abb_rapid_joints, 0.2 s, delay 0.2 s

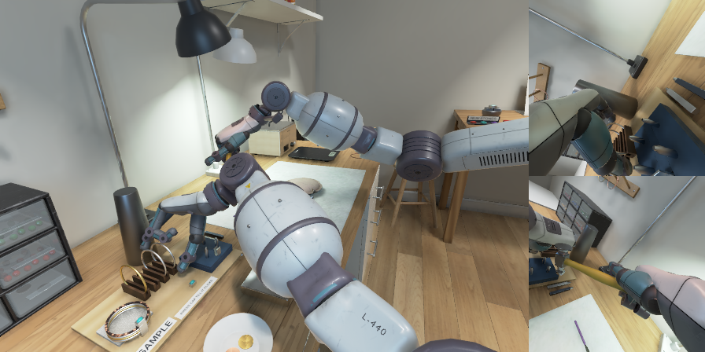R joints 103 13 -31 63 41 -74 -7, 1044 -92 137, 14 1 -99, 86 49 13, 0, tips 83 119 97, 33 54 71, 7 54 66. L joints 100 22 -55 73 3 -78 31, 1037 213 52, 23 54 -81, -96 1 -26, 57, tips 21 -6 153, 21 -111 155, 9 -54 93. Torso joints 271. Base. Camera 601 559 426, 42 -82 -38, -90 -44 -6
T_ROB_R: MoveAbsJ [103.0,13.4,-31.2,62.7,40.9,-73.8,-7.3], vmax, fine, tool0;
T_ROB_R: g_MoveTo 0.0;
T_ROB_R: Set_thumb [82.6,119.1,97.4];
T_ROB_R: Set_index [32.5,53.8,70.8];
T_ROB_R: Set_middle [7.4,54.0,66.0];
T_ROB_L: MoveAbsJ [99.7,22.0,-55.2,72.6,2.7,-78.1,30.7], vmax, fine, tool0;
T_ROB_L: g_MoveTo 56.7;
T_ROB_L: Set_thumb [21.5,-5.6,153.3];
T_ROB_L: Set_index [20.9,-111.0,155.0];
T_ROB_L: Set_middle [8.7,-54.5,93.1];
Set_torso [270.9];
Set_base [0.0,0.0,0.0];

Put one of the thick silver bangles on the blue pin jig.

T_ROB_R: MoveAbsJ [103.1,13.4,-31.1,62.6,41.1,-73.9,-7.3], vmax, fine, tool0;
T_ROB_R: Set_thumb [84.0,117.8,98.0];
T_ROB_R: Set_index [32.9,55.6,69.6];
T_ROB_R: Set_middle [7.0,56.1,66.1];
T_ROB_L: MoveAbsJ [99.7,22.1,-55.2,72.7,2.7,-78.1,30.7], vmax, fine, tool0;
T_ROB_L: g_MoveTo 49.4;
T_ROB_L: Set_thumb [21.6,-12.2,153.3];
T_ROB_L: Set_index [21.9,-108.0,155.0];
T_ROB_L: Set_middle [8.7,-54.4,92.8];
Set_base [0.0,-0.1,0.0];
